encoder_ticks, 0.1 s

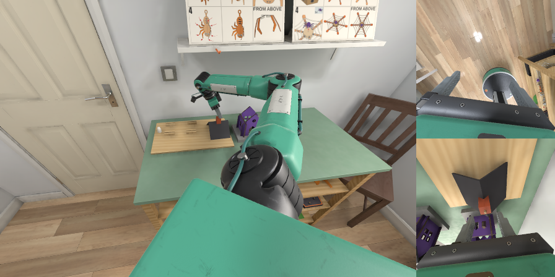R joints 53 92 -63 82 -105 98 -46, 364 -788 141, -34 -24 -91, 58 -81 0, 50. L joints 113 54 -100 94 -76 98 -140, 598 343 321, 0 0 -100, 0 -100 0, 110. Torso joints 641. Base. Head -64 41. Camera 91 -77 620, 33 -68 -66, -90 -44 0
2655,3099,1336,2979,853,3168,1524,50,3332,2666,914,3121,1182,3162,453,110,641,0,0,2048,1318,2518

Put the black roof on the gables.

2637,3093,1322,2973,856,3137,1533,50,3331,2666,914,3120,1182,3162,453,110,641,0,0,2048,1318,2518
